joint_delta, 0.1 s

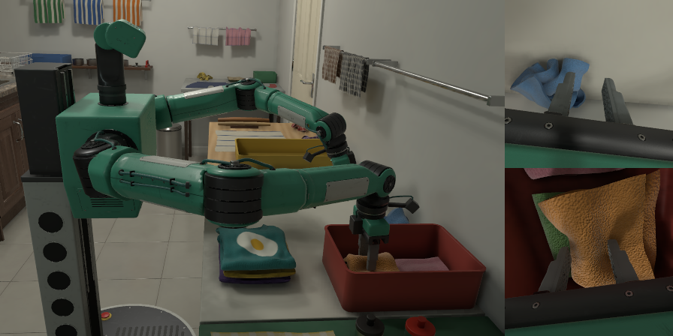R joints 102 46 -107 80 -82 80 31, 697 -350 67, 6 1 -100, 1 -100 -1, 46. L joints 102 10 -104 69 -90 70 -127, 752 -15 107, 34 -6 -94, 15 99 -1, 34. Torso joints 504. Base. Camera 315 -1192 610, 11 93 -34, 99 -10 3

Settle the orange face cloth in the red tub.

R500498498502496500509493 B500500500
